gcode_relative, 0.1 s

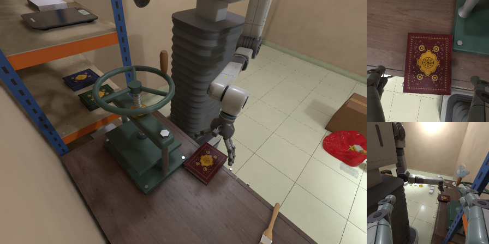R 376 -108 495, -27 93 -23, 94 30 13, 126, tips 0 -75 146, 12 74 147, -12 74 147. L 435 469 66, 34 6 -94, 11 -99 -2, 126, tips 0 90 136, 12 -87 139, -12 -86 139. Camera 838 662 659, -52 -47 -72, -72 69 7

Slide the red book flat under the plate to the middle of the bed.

T2 G91 G1 X-0.5 Y0.3 Z-9.4
T2 M100 (thumb) 0.0 -3.2 2.3
T2 M100 (index) 0.0 2.5 1.4
T2 M100 (middle) 0.0 2.5 1.9
